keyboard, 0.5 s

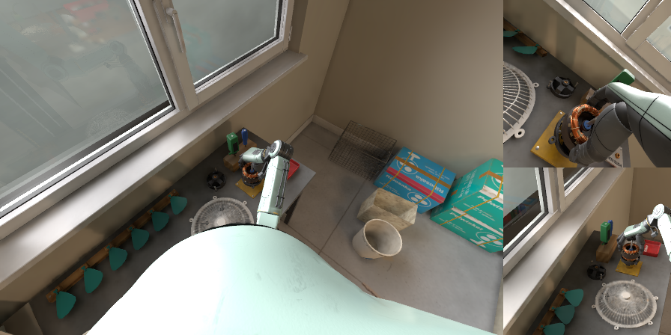R 2 813 528, 0 100 0, -76 0 65, 86, tips 20 4 149, 31 109 150, 8 109 150, -13 50 69. Base. Head -8 56. Camera 934, 0 83 56, 100 0 0

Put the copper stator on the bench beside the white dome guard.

> r87 x15 index -1 -1 0 middle -1 -1 0 ring 0 1 -1
